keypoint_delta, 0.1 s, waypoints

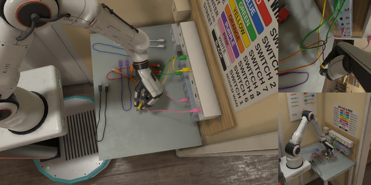R -4 851 232, -42 72 -55, 89 20 -42, 0, tips 20 51 177, 23 80 179, 9 63 91, -14 61 81, -31 59 73. Camera 920, -1 95 32, 100 1 0

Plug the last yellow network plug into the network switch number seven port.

R496492491505506503515512508t502515496i503484495m500500499r500500499l501499500
